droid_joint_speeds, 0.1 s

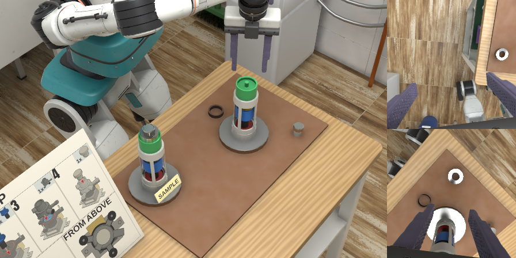R joints 121 11 -111 86 -58 80 134, 454 -20 161, 0 0 -100, 93 37 0, 64. L joints 121 45 -95 99 114 -103 55, 430 220 242, 0 0 -100, 0 -100 0, 128. Torso joints 302. Base. Camera 864 -1067 1191, -32 58 -75, 89 46 -2

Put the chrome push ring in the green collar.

[-0.30, -0.31, -0.15, 0.05, -0.22, -0.40, 0.29, 0.50, 0.00, 0.00, 0.00, 0.00, 0.00, 0.00, 0.00, 0.00, 0.000, 0.000, 0.000, 0.00]
